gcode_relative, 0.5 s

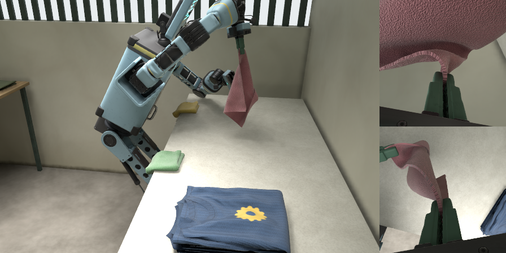R 509 -128 1233, 19 -23 -95, 64 -71 30, 3. L 541 -31 1048, 70 -71 3, 38 34 -86, 3. Base. Camera 454 -1663 1540, -11 90 -41, 99 12 0

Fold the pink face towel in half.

T1 G91 G1 X-7.2 Y1.1 Z-6.7 A1.6 B-1.0 C7.3 S0.0
T2 G91 G1 X-10.1 Y19.3 Z11.9 A0.1 B11.4 C6.9 S0.0
